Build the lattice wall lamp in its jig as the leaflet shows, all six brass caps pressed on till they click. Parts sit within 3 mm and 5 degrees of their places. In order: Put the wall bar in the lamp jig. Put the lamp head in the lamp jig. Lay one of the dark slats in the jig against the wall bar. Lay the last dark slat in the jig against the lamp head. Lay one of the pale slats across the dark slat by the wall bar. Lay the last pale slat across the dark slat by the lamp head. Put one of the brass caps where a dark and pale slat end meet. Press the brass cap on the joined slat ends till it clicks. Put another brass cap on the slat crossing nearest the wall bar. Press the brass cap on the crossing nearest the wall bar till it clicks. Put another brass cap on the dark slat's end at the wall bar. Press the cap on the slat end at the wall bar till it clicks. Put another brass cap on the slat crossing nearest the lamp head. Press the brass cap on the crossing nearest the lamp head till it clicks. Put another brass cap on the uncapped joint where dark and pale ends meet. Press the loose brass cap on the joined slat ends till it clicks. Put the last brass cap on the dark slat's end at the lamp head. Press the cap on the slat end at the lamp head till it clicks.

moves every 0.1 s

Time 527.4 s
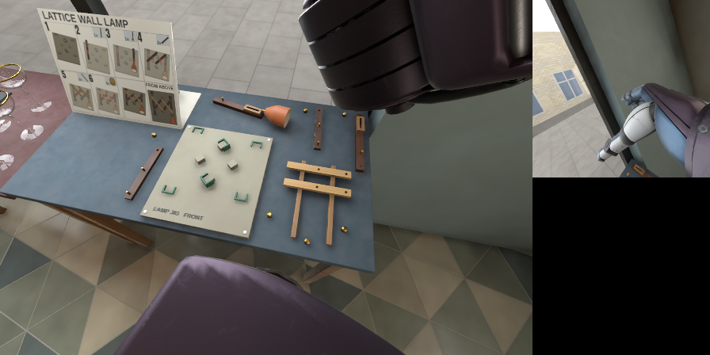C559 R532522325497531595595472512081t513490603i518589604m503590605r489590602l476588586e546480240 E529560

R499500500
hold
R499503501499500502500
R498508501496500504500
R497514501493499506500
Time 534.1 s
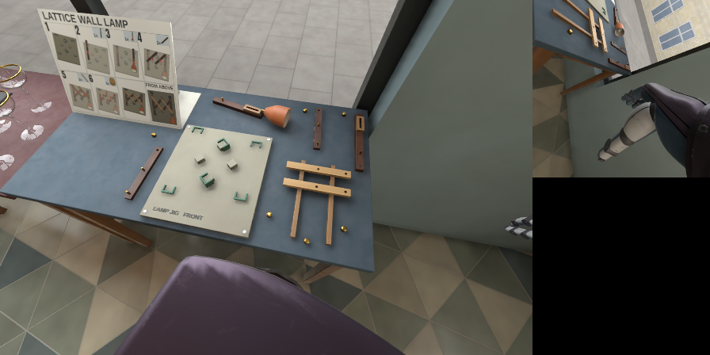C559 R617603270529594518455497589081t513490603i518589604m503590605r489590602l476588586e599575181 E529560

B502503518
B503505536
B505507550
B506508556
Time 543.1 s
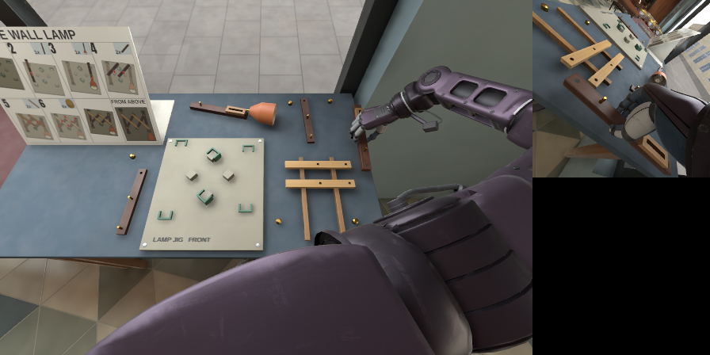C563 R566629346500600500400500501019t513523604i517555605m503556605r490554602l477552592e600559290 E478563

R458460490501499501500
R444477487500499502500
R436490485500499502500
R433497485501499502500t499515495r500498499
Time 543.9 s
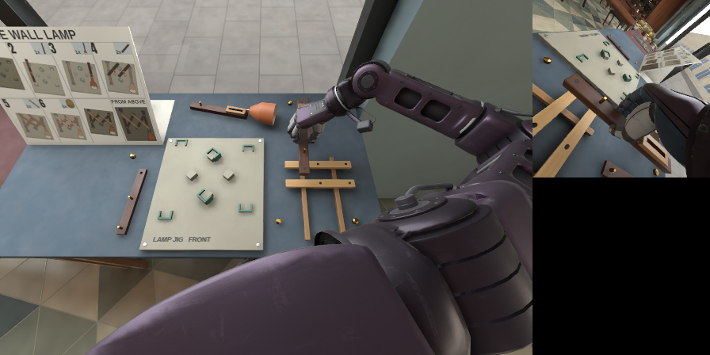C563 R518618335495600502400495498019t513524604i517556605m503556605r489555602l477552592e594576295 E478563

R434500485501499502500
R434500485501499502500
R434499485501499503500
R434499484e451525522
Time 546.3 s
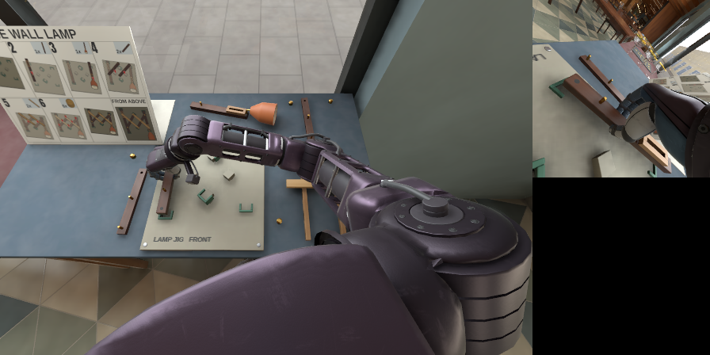C563 R432631315486599505401487494019t513524604i517556605m503556605r489555602l477552592e526605311 E478563

Rt499514495i501491497m500496498r500498500
hold
hold
hold
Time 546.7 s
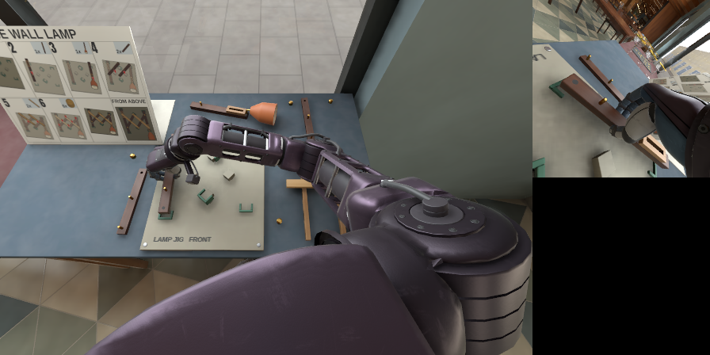C563 R432631315486599505401487494019t512523604i518555605m503555604r489556603l477552592e526605311 E478563

hold
hold
R500502498500502500500
R500505498499504501500
R500506498
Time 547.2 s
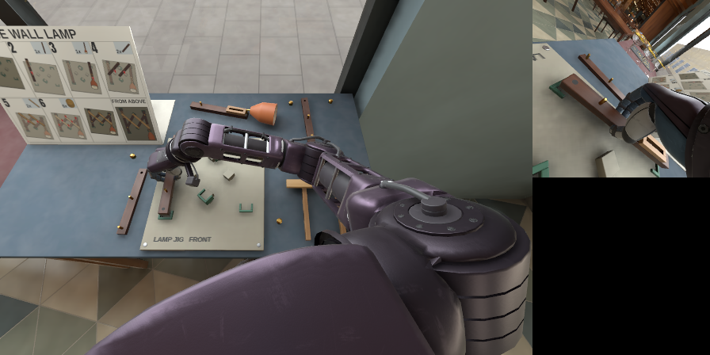C563 R432632315486599505401486497019t512523604i518555605m503555604r489556603l477552592e526606310 E478563

R500505499
R500504498
R499502497
R499501497499500500500
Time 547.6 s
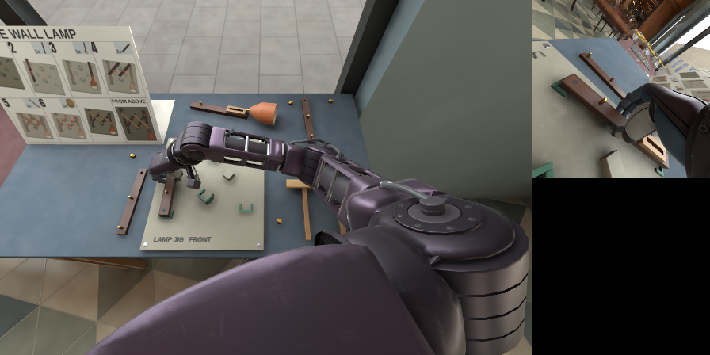C563 R432634314486599504401486498019t512523604i518555605m503555604r489556603l477552592e527607309 E478563

R500502498498500500500t501515496i499492498r500496499
R502501500
R503501500499500499500
R501500499500500495500
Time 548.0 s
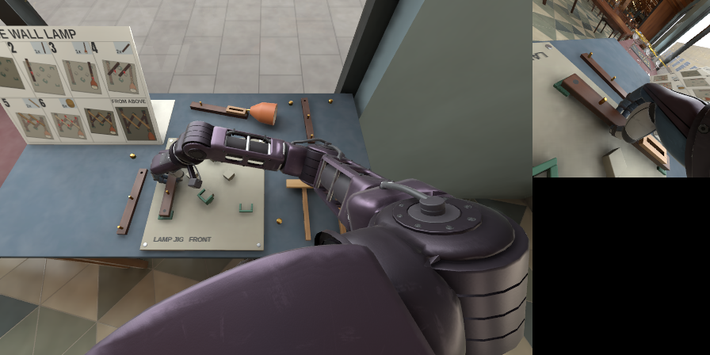C563 R433635314486599502401486498019t512523604i518555605m503555604r489555603l477552592e527607309 E478563

R498501499500500490500
R497503500500500490500
R497503500501500492500
hold
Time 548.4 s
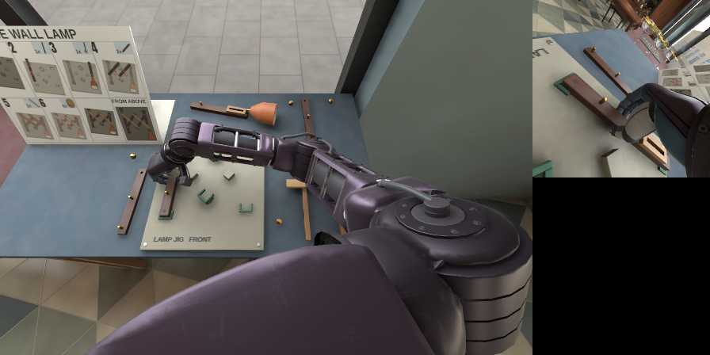C563 R433636315499600503400499498019t512523604i518555605m503556604r489555603l477552592e522604311 E478563

R499500499500500498500
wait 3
Rt500508499i500496499m500498500r500498499
Rt500501500i500499500m500499500r500499500
Rt500498500i500502500m500502500r500502500l500502500
Rt500496500i500504500m500505500r500505500l500505500
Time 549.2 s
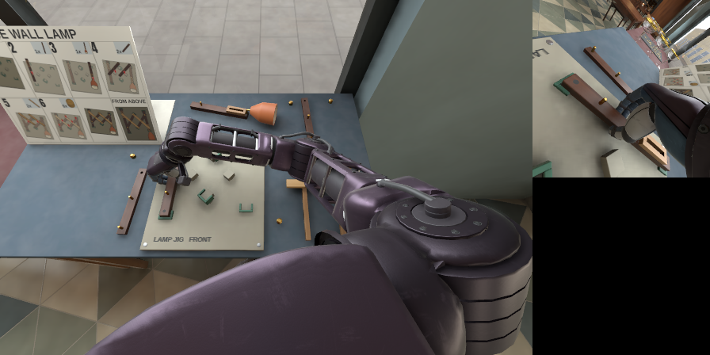C563 R433636314500600503400500498023t512521604i518557605m503557605r489556603l477554592e521604311 E478563

Rt500492500i500509500m500509500r500507500l499513500
Rm500506500r500509499l500512500
R499499499i500505500r501506499
Ri500501500
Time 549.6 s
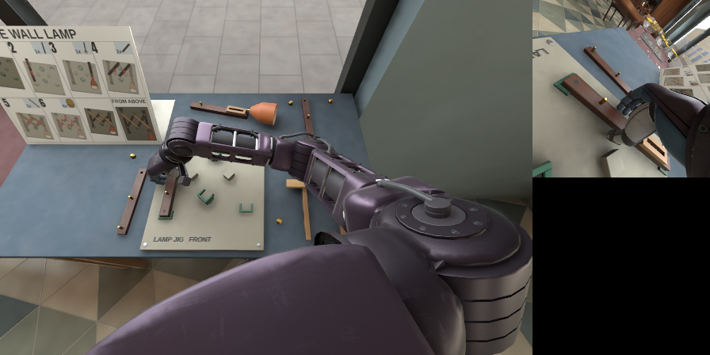C563 R432636314500600503400500498037t512514604i518565605m503564605r489565602l477566592e521604311 E478563

Rm500501501
Rt501500500
hold
R500500499r500499500
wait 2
R504489499500502500500
R511479500500504500500e510489511
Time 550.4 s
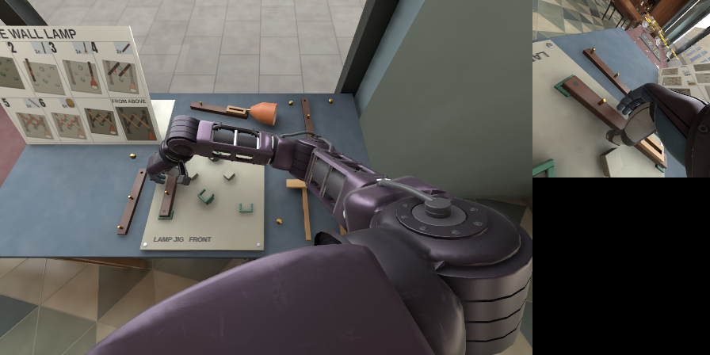C563 R433634314500600502400500499038t513514604i518565605m503565606r490565602l477566592e521604311 E478563

R529478503500508499500e530479521
R549484506499512498500e549473523
R562491507498516498500e560478514
R565496506497518498500e563480505
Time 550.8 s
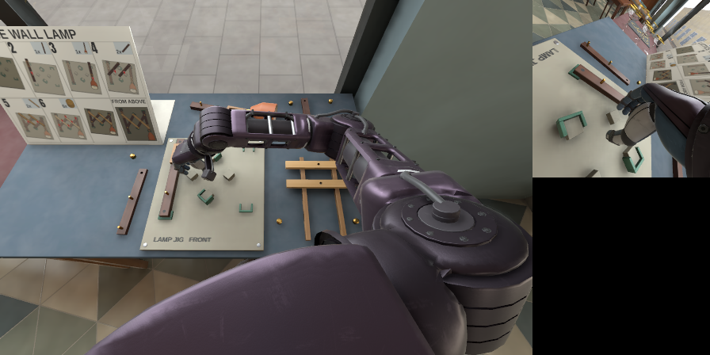C563 R454627317502600501402502518038t513514604i518565605m503565606r490565602l477566592e539595319 E478563

R566498506497519498500e563483496
R565498507498520498500e562485488
R565498507498521498500
R566499507498522498500
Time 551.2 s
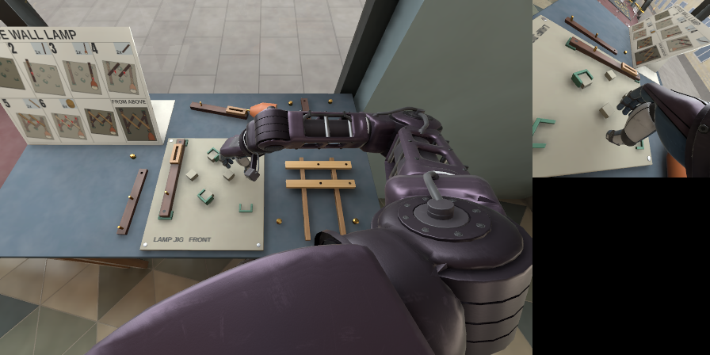C563 R482626320503600497411504546038t513514604i518565605m503565606r490565602l477566592e565588315 E478563

R567499508498523498500
R565498507498523499500
R565498507499524499500
R565498507500524500500
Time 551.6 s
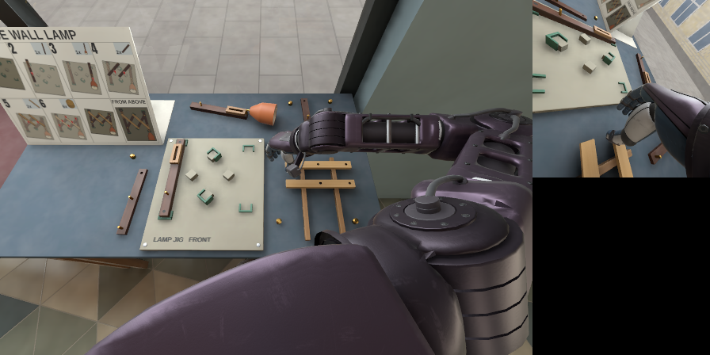C563 R510626323503600494432506573038t513514604i518565605m503565606r490565602l477566592e589576302 E478563

R566498507500525500500
R565498507501524500500
R565498507502524500500
R565498507502524500500
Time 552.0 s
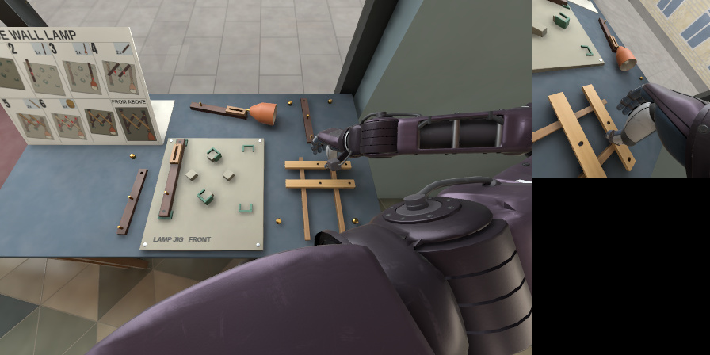C563 R537625327500600495462504592038t513514604i518565605m503565606r490565602l477566592e602552288 E478563

R565498507503524500500
R564498507504524499500
R565498507504524499500
R565498507504523498500
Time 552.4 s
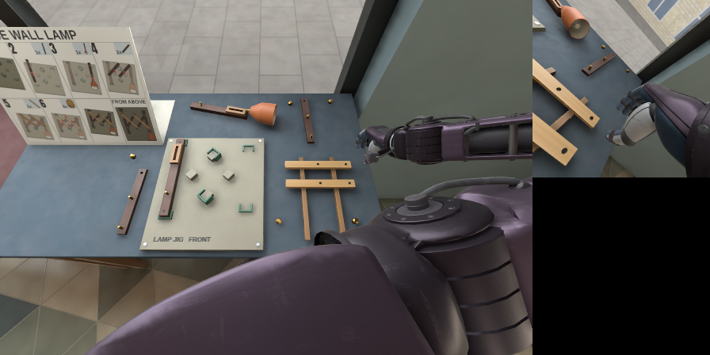C563 R565624330499600501496499600038t513514604i518565605m503565606r490565602l477566592e604535277 E478563

R565498507504522497500
R564498507504521497500
R565498507504520497500
R563498507504519497500
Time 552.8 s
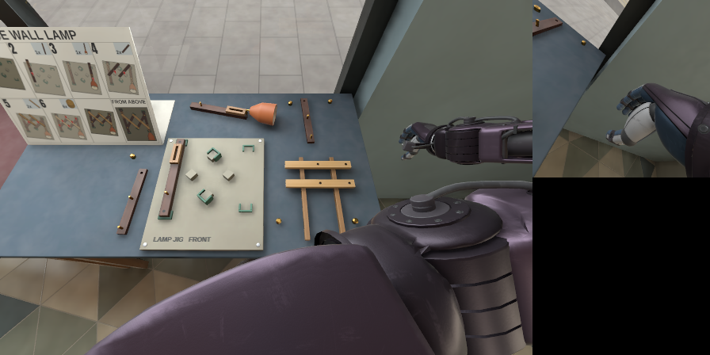C563 R593624333503600506525493597038t513514604i518565605m503565606r490565602l477566592e605530269 E478563

R563498507504518496500
R560499506503516496500
R548499505503512497500
R533498504502508498500
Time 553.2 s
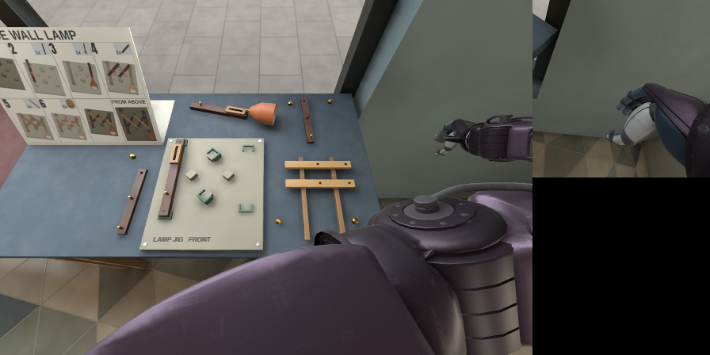C563 R616623336509599509544488589038t513514604i518565605m503565606r490565602l477566592e605531267 E478563

R516498503501504498500
hold
hold
R498500500
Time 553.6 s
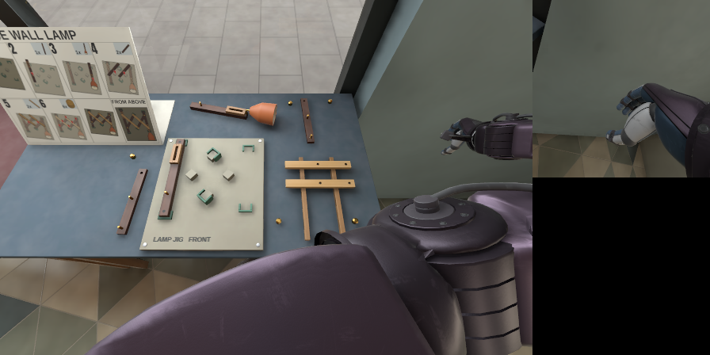C563 R618623336510599510546487588038t513514604i518565605m503565606r490565602l477566592e605531267 E478563

hold
R499499500
R499495500e500497500
R499489500e500491500
R498483500e500485500
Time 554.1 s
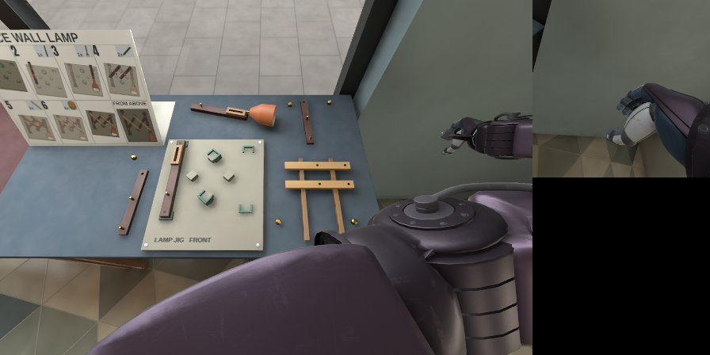C563 R618622336510599510545487588038t513514604i518565605m503565606r490565602l477566592e605532267 E478563

R498478500e500480500
R499473500e499476499
R499477500e500479500
R499478500e500480501
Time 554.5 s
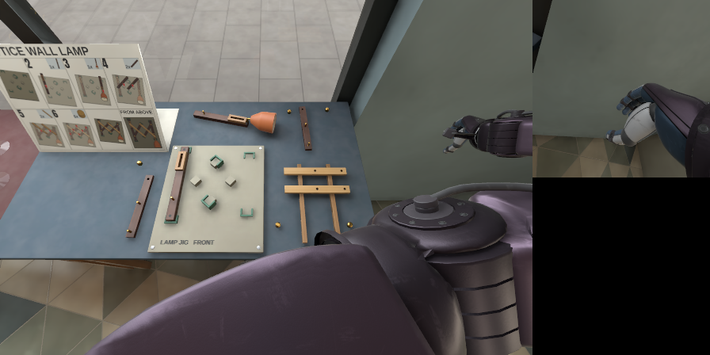C563 R618621336510599510545487588038t513514604i518565605m503565606r490565602l477566592e605530267 E478563

R499479500e500480501
R499480500e500481501
R499481500e501482501
R499478500e500480501
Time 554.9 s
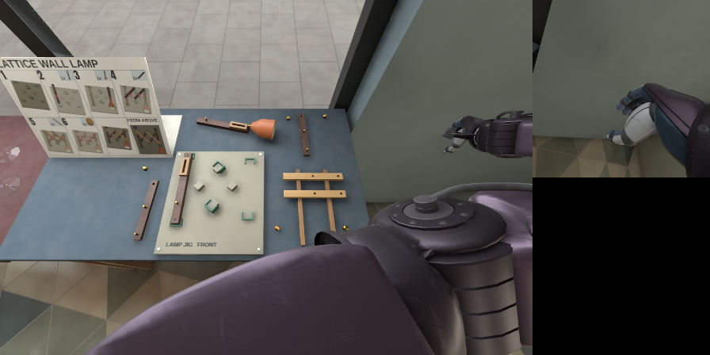C563 R618621336510599510545487588038t513514604i518565605m503565606r490565602l477566592e605531267 E478563

R499478500e500479501
R499478500e500480501
R499480500e501482501
R499478500e500479500
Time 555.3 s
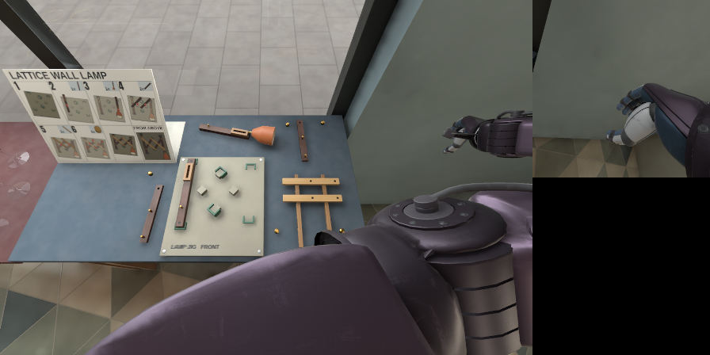C563 R618621336510599510546487588038t513514604i518565605m503565606r490565602l477566592e605531267 E478563

R498479500e500480501
R498480500e500481501
R499480500e501482501
R499478500e500480501
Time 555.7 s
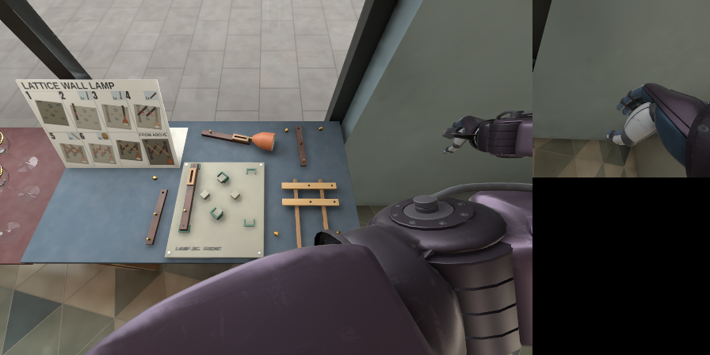C563 R618621336510599510546487588038t513514604i518565605m503565606r490565602l477566592e605531267 E478563

R499479500e500481501
R499480500e500481501
R499481500e501482501
R498484500e502484502
